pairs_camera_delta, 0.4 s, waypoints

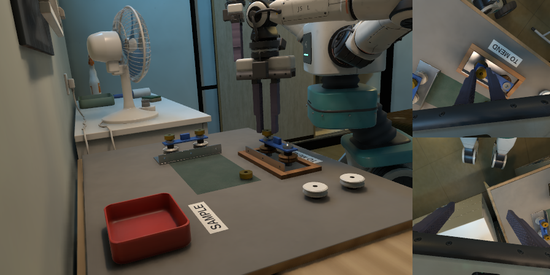R 113 -276 1146, 8 97 24, -16 25 -95, 128. L 148 -24 805, 8 97 24, 88 4 -47, 25. Base. Camera 273, -8 -97 -24

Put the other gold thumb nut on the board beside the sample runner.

R: position x=+0 y=+0 z=+0 | L: position x=-1 y=-9 z=-2 rotation rx=-1.0 ry=-15.3 rz=-3.7 grip=-25 | base forward=+0 left=+0 turn_left=+0.0
